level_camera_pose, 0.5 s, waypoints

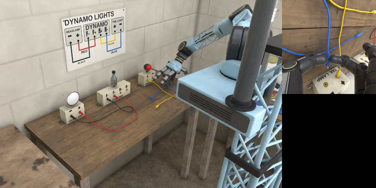R 185 809 1556, -49 79 -36, -50 -60 -63, 3, tips 0 -15 157, 30 94 176, 0 11 159, -30 98 175. Base. Camera 1692, 1 50 87, 100 -3 0
R546702639451579464450440437003t500500500i500500500m500500500r500500500 B500500500

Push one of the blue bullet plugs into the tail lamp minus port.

R542702644455582465449444434000t500516490m500473481
